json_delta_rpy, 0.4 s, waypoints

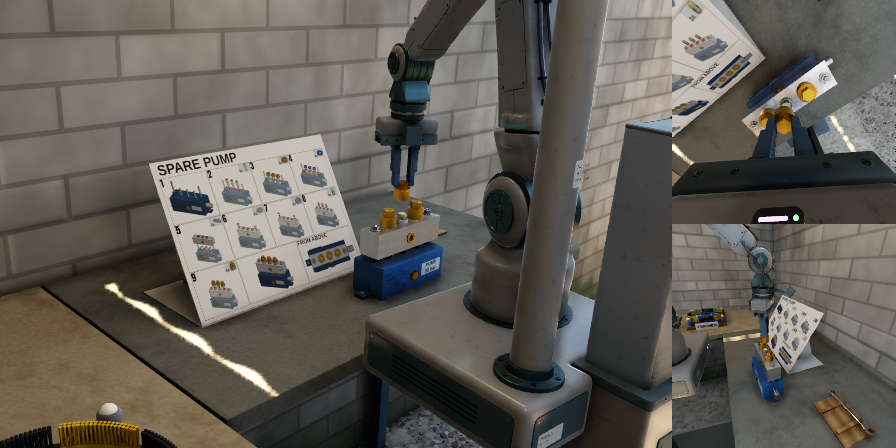R 420 -85 220, 0 0 -100, -41 -91 0, 19. Base. Camera -537 844 587, 74 -59 -33, -61 -79 4

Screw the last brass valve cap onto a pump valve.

{"arm": {"position": {"x": -0.1, "y": -4.2, "z": -13.1}, "rotation": {"roll": -0.2, "pitch": 0.0, "yaw": 0.3}, "grip": 0.10}, "base": {"forward": 0.2, "left": 0.0, "turn_left": 0.0}}
